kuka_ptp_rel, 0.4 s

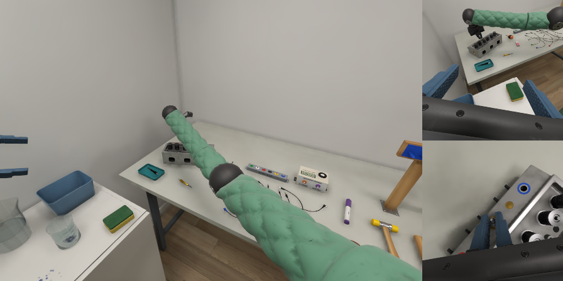R joints 67 -7 -25 36 -8 -100 67, 1088 -94 87, 15 -45 -88, -80 -58 16, 11. L joints 15 65 5 116 -67 61 -58, 687 417 329, 45 -81 -39, -88 -33 -33, 110. Torso joints 673. Camera 152 -12 636, 84 -18 -51, -21 -98 1

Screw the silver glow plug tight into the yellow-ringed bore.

R: PTP_REL {A1 0.08, A2 -0.08, A3 -0.11, A4 -0.17, A5 -0.15, A6 -0.13, A7 0.14}
R: GRIP(25.9)
L: PTP_REL {A1 -0.05, A2 -0.01, A3 0.06, A4 0.02, A5 0.03, A6 0.01, A7 -0.03}
